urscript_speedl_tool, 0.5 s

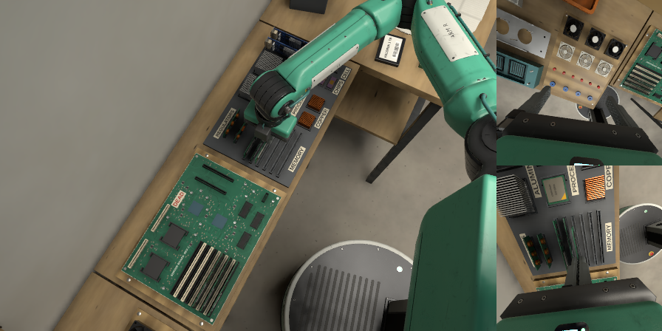R 46 916 413, 0 100 0, 88 0 -48, 2. L -171 757 -196, 0 100 0, 27 0 96, 110. Base. Camera 981, 0 94 35, 100 0 0

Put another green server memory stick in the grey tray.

speedl(in_tool([0.030, -0.001, 0.030, 0.00, 0.00, 0.00]), a=5) # right
rq_move(254) # right
speedl(in_tool([0.001, 0.000, 0.000, 0.00, 0.00, 0.00]), a=5) # left
rq_move(0) # left
set_base([0.000, 0.000, 0.000])
